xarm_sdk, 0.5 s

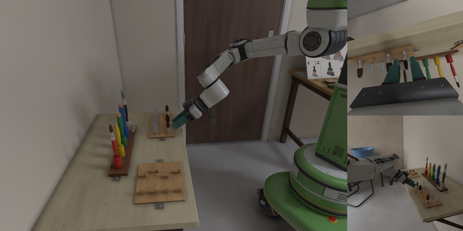R 781 -268 56, 68 -36 -63, 47 88 0, 30. Camera 1158 489 526, -39 -80 -46, -89 46 -4
arm.set_servo_cartesian([781.1, -267.7, 55.6, 179.7, 50.6, 151.8])
arm.set_gripper_position(271)

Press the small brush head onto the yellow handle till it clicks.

arm.set_servo_cartesian([810.8, -285.8, 29.2, 179.9, 51.1, 152.0])
arm.set_gripper_position(0)
